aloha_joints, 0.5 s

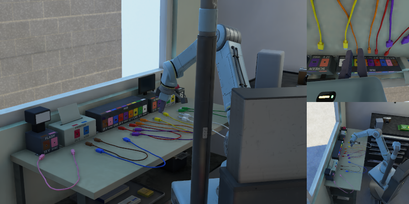R joints 5 36 28 95 -21 48 -53, 600 170 71, 12 23 -97, -89 46 0, 13. Torso joints 403. Base. Camera -1134 526 651, 94 -17 -29, -18 -98 1
[0.088, 0.635, 0.488, 1.665, -0.362, 0.839, -0.920, 0.18, 0.403, 0.000, 0.000, 0.000]

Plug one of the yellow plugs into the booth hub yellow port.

[0.024, 0.549, 0.423, 1.853, -0.294, 0.658, -0.669, 0.18, 0.403, 0.000, 0.000, 0.000]
